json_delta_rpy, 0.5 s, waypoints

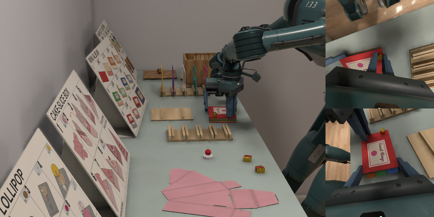R 379 -127 19, 6 74 -67, 100 -7 1, 94. L 359 -16 34, 1 0 -100, 52 85 1, 14. Base. Camera 644 1780 597, -3 -96 -29, -100 3 -2

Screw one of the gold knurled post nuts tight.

{"right": {"position": {"x": 0.0, "y": 0.0, "z": 0.9}, "rotation": {"roll": 0.1, "pitch": 0.1, "yaw": 0.3}, "grip": 0.80}, "left": {"position": {"x": -0.7, "y": 0.6, "z": 1.1}, "rotation": {"roll": 0.2, "pitch": 0.1, "yaw": -17.6}, "grip": 0.00}, "base": {"forward": 0.5, "left": 0.2, "turn_left": 0.0}}
